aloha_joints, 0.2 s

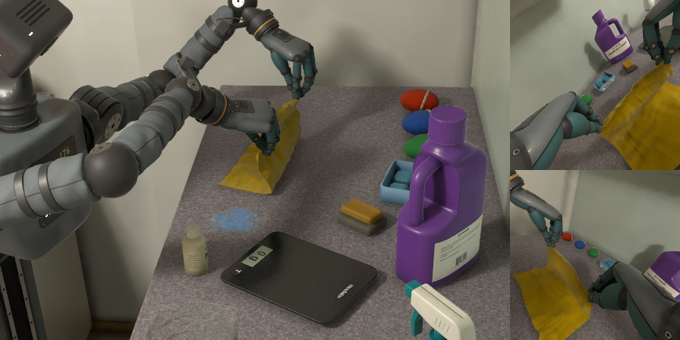R joints 108 -16 -87 83 -117 55 -97, 350 317 117, -1 40 -92, 79 56 24, 0, tips 15 42 126, 21 53 126, 3 49 127, -13 47 122, -28 49 109. L joints -20 72 72 85 92 -94 -29, 335 523 124, 22 -4 -98, -96 20 -22, 0, tips 13 -41 126, 22 -49 125, 4 -49 126, -13 -47 121, -28 -49 110. Torso joints 650. Camera 994 -954 879, -40 77 -50, 90 44 -5
[-0.353, 1.264, 1.252, 1.479, 1.602, -1.637, -0.512, 0.00, 0.013, -0.041, 0.126, 0.022, -0.049, 0.125, 0.004, -0.049, 0.126, -0.013, -0.047, 0.121, -0.028, -0.049, 0.110, 1.886, -0.285, -1.515, 1.449, -2.045, 0.965, -1.688, 0.00, 0.015, 0.042, 0.126, 0.021, 0.053, 0.126, 0.003, 0.049, 0.127, -0.013, 0.047, 0.122, -0.028, 0.049, 0.109, 0.650]

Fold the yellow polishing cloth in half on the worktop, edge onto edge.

[-0.335, 1.217, 1.306, 1.437, 1.658, -1.760, -0.662, 0.00, 0.016, -0.063, 0.119, 0.021, -0.040, 0.121, 0.005, -0.043, 0.124, -0.013, -0.048, 0.122, -0.028, -0.050, 0.110, 1.881, -0.279, -1.518, 1.547, -2.078, 0.981, -1.604, 0.00, 0.015, 0.054, 0.122, 0.021, 0.044, 0.123, 0.004, 0.044, 0.124, -0.013, 0.047, 0.122, -0.028, 0.049, 0.109, 0.650]
